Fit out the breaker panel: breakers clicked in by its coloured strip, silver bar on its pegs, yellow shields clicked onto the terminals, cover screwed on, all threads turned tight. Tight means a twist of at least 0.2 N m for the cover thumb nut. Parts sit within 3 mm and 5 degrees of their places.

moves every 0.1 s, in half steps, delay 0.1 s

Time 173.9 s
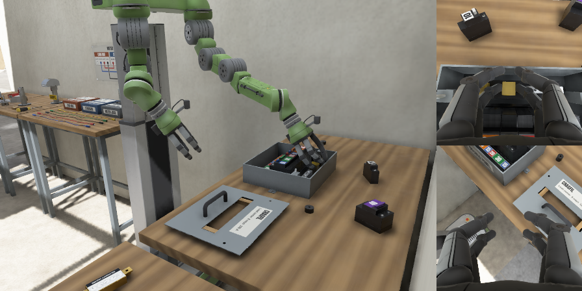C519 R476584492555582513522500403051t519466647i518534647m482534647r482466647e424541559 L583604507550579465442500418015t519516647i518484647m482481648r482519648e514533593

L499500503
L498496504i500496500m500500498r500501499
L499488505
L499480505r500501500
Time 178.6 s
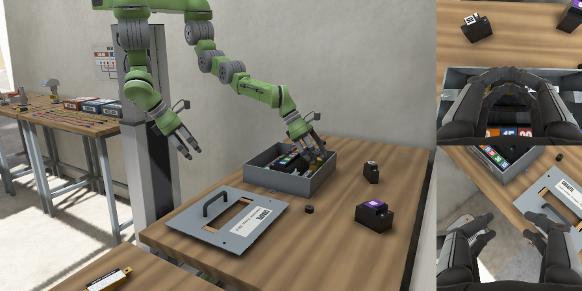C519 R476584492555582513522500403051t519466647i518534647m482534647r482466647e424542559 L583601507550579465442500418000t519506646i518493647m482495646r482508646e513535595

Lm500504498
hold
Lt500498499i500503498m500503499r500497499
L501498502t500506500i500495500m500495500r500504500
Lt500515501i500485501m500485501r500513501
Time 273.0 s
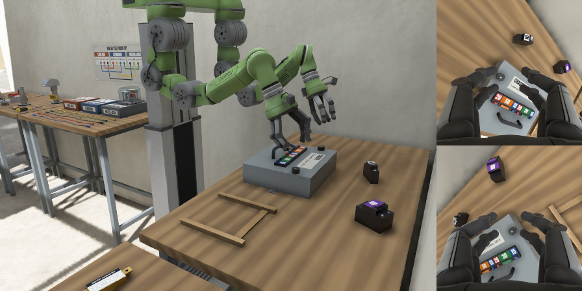C519 R556575473541588476412531463039t519473646i518528647m482527647r482472647e474548533 L597575536529588463499462408039t518528647i518472646m482473647r482528647e535562606

hold
L498498501499500498500
hold
hold
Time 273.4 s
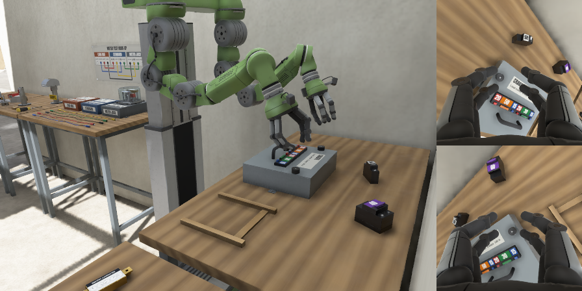C519 R556575473541588476412531463039t519473646i518528647m482527647r482472647e474548533 L597575536529588463499462408039t518528647i518472646m482473647r482528647e535562606

hold
L499500503
hold
hold
hold
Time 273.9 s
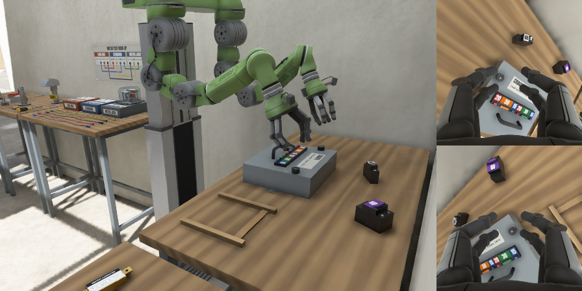C519 R556575473541588476412531463039t519473646i518528647m482527647r482472647e474548533 L597575536529588463499462408039t518528647i518472646m482473647r482528647e535563606

hold
hold
hold
hold
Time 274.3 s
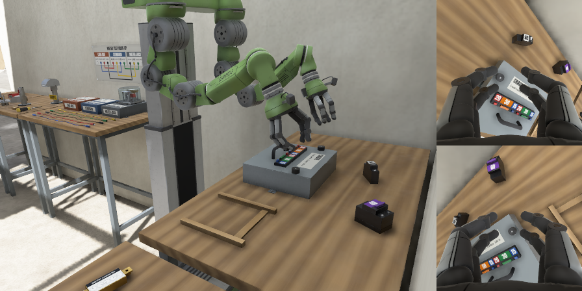C519 R556575473541588476412531463039t519473646i518528647m482527647r482472647e474548533 L597575536529588463499462408039t518528647i518472646m482473647r482528647e535563606

L498498501
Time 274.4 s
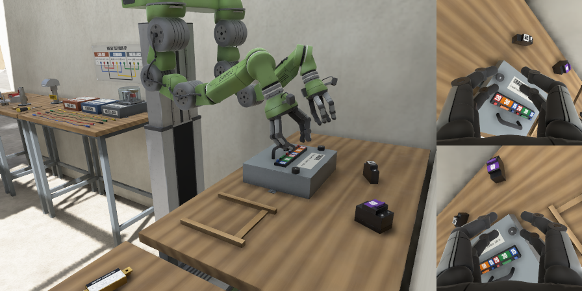C519 R556575473541588476412531463039t519473646i518528647m482527647r482472647e474548533 L597575536529588463499462408039t518528647i518472646m482473647r482528647e535563606

done
